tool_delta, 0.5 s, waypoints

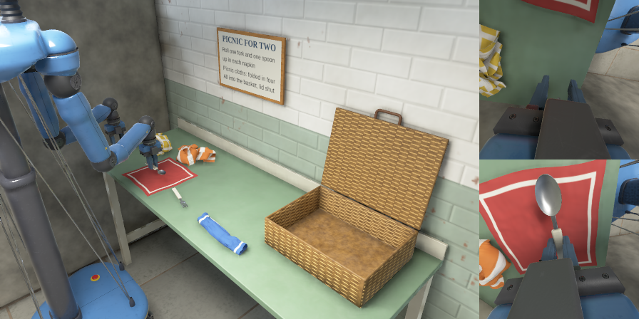R -452 875 1609, 0 100 -1, -75 0 -66, 17. L -669 840 1788, 0 100 0, -75 0 -66, 40. Base. Camera 1772, -1 47 88, 100 3 0

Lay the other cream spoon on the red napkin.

R476509540500500500497 L501500499500500500500 B500500500
